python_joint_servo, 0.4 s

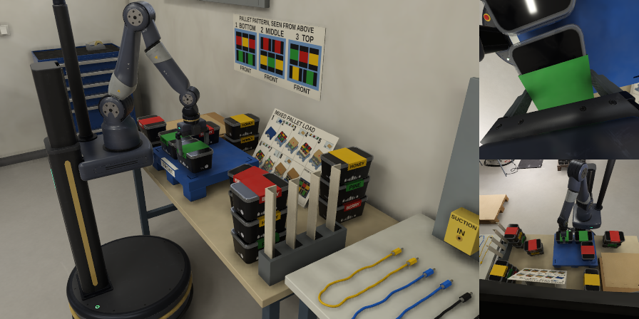R joints 35 27 119 0 33 51, 308 -173 178, 0 -1 -100, 100 8 0, 109. Torso joints 524. Base. Camera -224 -1558 841, 43 79 -44, 88 -48 -2
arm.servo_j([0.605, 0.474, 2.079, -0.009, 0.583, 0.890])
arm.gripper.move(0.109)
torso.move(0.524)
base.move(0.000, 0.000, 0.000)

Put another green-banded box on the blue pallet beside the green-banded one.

arm.servo_j([0.598, 0.500, 2.089, -0.008, 0.549, 0.895])
arm.gripper.move(0.092)
